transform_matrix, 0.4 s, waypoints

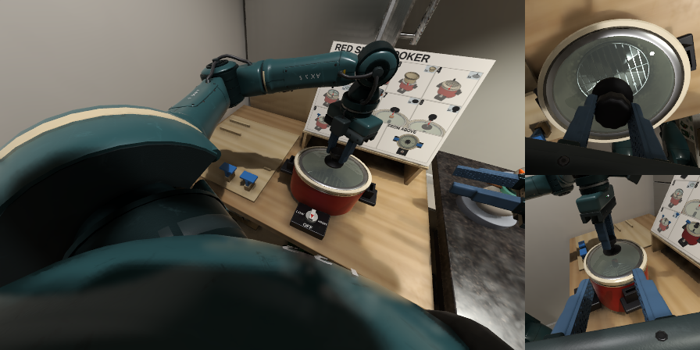R 500 -18 251, -15 95 -27, 99 15 0, 46. L 457 203 192, 0 0 -100, -18 -98 0, 36. Base. Head 50 49. Camera 79 61 503, 42 51 -75, 77 -64 0
right matrix: -0.041 0.989 -0.145 0.500 0.262 0.151 0.953 -0.018 0.964 0.001 -0.266 0.251; gripper: 0.046
left matrix: 0.983 -0.183 0.000 0.457 -0.183 -0.983 0.000 0.203 0.000 0.000 -1.000 0.192; gripper: 0.036
base: 0.000 0.000 0.000
head: 0.876 0.848

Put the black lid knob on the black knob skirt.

right matrix: -0.040 0.989 -0.143 0.489 0.265 0.149 0.953 0.067 0.964 0.000 -0.268 0.200; gripper: 0.020
left matrix: 0.489 -0.872 0.000 0.457 -0.872 -0.489 0.000 0.202 0.001 0.000 -1.000 0.189; gripper: 0.024
head: 0.867 0.848
